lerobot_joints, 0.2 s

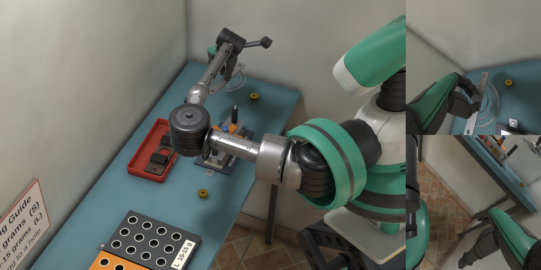R joints -41 43 3 136 43 -45 -24, 262 -200 693, 0 0 -100, 70 71 0, 96, tips 15 -12 123, 21 106 124, 4 106 125, -12 107 122, -28 104 102. L joints 98 37 -86 95 68 -62 37, 595 50 954, 1 1 -100, -90 44 -1, 13, tips 16 -33 124, 24 -62 125, 7 -61 125, -10 -42 56, -22 -42 51. Torso joints 216. Base. Camera -554 938 2123, 59 -41 -70, -57 -82 0
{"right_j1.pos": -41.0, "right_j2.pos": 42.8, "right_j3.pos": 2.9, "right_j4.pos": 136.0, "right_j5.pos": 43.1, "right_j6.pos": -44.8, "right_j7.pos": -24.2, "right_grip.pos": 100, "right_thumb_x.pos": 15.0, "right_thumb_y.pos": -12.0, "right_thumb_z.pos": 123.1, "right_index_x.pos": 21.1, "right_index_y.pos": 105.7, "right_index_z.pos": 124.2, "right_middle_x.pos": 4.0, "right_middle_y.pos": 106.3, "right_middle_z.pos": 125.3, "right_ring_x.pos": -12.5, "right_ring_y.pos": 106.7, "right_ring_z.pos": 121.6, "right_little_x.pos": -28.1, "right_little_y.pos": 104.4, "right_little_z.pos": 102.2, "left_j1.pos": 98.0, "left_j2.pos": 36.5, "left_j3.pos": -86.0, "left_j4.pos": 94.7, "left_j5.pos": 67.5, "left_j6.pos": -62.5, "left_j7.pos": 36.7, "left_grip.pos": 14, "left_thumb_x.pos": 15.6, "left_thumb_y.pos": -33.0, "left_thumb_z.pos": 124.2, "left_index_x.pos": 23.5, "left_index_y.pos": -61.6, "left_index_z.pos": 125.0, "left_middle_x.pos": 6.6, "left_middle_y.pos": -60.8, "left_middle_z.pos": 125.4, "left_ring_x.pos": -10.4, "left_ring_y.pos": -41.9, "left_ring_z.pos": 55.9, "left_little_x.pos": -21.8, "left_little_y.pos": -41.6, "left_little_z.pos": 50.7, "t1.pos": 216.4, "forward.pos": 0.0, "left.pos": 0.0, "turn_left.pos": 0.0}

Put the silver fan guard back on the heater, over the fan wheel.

{"right_j1.pos": -41.1, "right_j2.pos": 42.8, "right_j3.pos": 3.0, "right_j4.pos": 136.2, "right_j5.pos": 43.0, "right_j6.pos": -44.9, "right_j7.pos": -24.1, "right_grip.pos": 100, "right_thumb_x.pos": 14.9, "right_thumb_y.pos": -12.0, "right_thumb_z.pos": 123.1, "right_index_x.pos": 21.1, "right_index_y.pos": 105.6, "right_index_z.pos": 124.2, "right_middle_x.pos": 3.9, "right_middle_y.pos": 106.3, "right_middle_z.pos": 125.3, "right_ring_x.pos": -12.6, "right_ring_y.pos": 106.7, "right_ring_z.pos": 121.6, "right_little_x.pos": -28.2, "right_little_y.pos": 104.3, "right_little_z.pos": 102.2, "left_j1.pos": 100.1, "left_j2.pos": 45.1, "left_j3.pos": -85.1, "left_j4.pos": 106.6, "left_j5.pos": 67.9, "left_j6.pos": -67.1, "left_j7.pos": 42.8, "left_grip.pos": 0, "left_thumb_x.pos": 17.6, "left_thumb_y.pos": -54.9, "left_thumb_z.pos": 116.2, "left_index_x.pos": 21.6, "left_index_y.pos": -50.9, "left_index_z.pos": 121.0, "left_middle_x.pos": 6.0, "left_middle_y.pos": -49.8, "left_middle_z.pos": 120.4, "left_ring_x.pos": -10.6, "left_ring_y.pos": -42.2, "left_ring_z.pos": 55.7, "left_little_x.pos": -21.4, "left_little_y.pos": -41.6, "left_little_z.pos": 50.5, "t1.pos": 215.4, "forward.pos": 0.0, "left.pos": -0.1, "turn_left.pos": 0.0}
